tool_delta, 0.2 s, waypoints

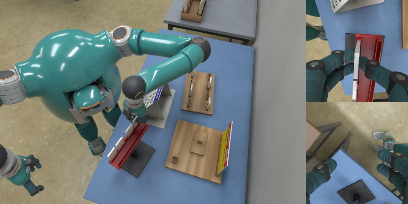R -398 715 145, 0 100 2, -49 -2 87, 60, tips 0 -39 145, 12 38 147, -12 38 147. L -70 717 369, -5 100 6, 85 7 -52, 0, tips 0 8 144, 12 -8 146, -12 -8 146. Base. Camera 959, 0 85 53, 100 0 0

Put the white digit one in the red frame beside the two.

R500499500500500500501t500500500i500500500m500500500 L500502505500500500500t500472483i500523487m500523488 B500500500
